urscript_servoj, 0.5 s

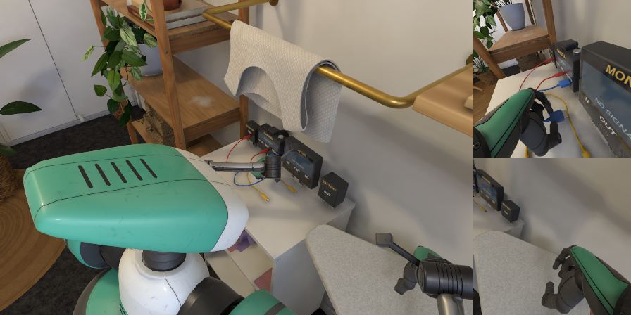R joints 100 102 -70 129 90 -68 33, 432 -343 203, 0 15 -99, 100 0 0, 15, tips 17 25 106, 17 68 108, 7 43 74, -10 40 66, -21 39 59. L joints 79 29 -75 86 28 -100 134, 651 172 32, 40 -10 -91, -23 -97 1, 8, tips 18 -31 107, 19 -62 109, 7 -45 63, -10 -42 56, -22 -42 51. Torso joints 184. Base. Camera -75 -315 868, 56 51 -65, 66 -75 -2
servoj([1.7526, 1.7722, -1.2270, 2.2472, 1.5767, -1.1911, 0.5697]) # right
rq_move(214) # right
set_thumb([0.017, 0.025, 0.106]) # right
set_index([0.017, 0.068, 0.108]) # right
set_middle([0.007, 0.043, 0.074]) # right
set_ring([-0.010, 0.040, 0.066]) # right
set_little([-0.021, 0.039, 0.059]) # right
servoj([1.3809, 0.5139, -1.3025, 1.5012, 0.4839, -1.7372, 2.3424]) # left
rq_move(234) # left
set_thumb([0.018, -0.031, 0.107]) # left
set_index([0.019, -0.062, 0.109]) # left
set_middle([0.007, -0.045, 0.063]) # left
set_ring([-0.010, -0.042, 0.056]) # left
set_little([-0.022, -0.042, 0.051]) # left
set_torso([0.184])
set_base([0.000, 0.000, 0.0000])

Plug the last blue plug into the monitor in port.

servoj([1.7549, 1.7719, -1.2240, 2.2483, 1.5782, -1.1947, 0.5710]) # right
rq_move(215) # right
set_middle([0.007, 0.044, 0.074]) # right
set_ring([-0.010, 0.040, 0.065]) # right
set_little([-0.021, 0.039, 0.060]) # right
servoj([1.4355, 0.3706, -1.3047, 1.2591, 0.4717, -1.7090, 2.3080]) # left
rq_move(255) # left
set_thumb([0.020, -0.050, 0.096]) # left
set_index([0.022, -0.041, 0.095]) # left
set_base([0.000, 0.000, -0.0003])
